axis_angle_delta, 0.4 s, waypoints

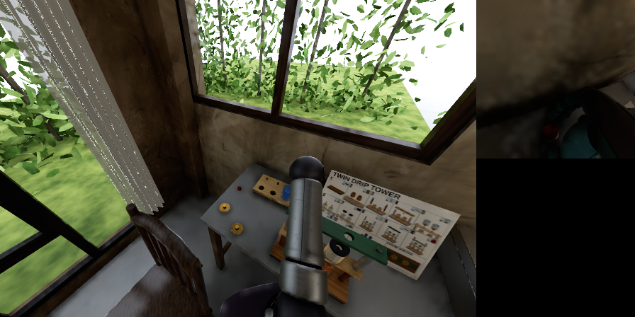R 574 -432 780, 0 0 -100, -5 -100 0, 34, tips 15 22 124, 24 71 125, 6 72 125, -10 40 66, -22 39 59. Base. Camera 28 140 1529, 78 -11 -62, -14 -99 0

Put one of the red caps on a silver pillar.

position: 0.0 0.1 -0.1; gripper: 2.7; thumb: 0.0 0.4 0.0; index: 0.0 -0.5 0.0; middle: 0.0 -0.4 0.0; ring: 0.0 0.0 0.0; little: 0.0 -0.1 0.0
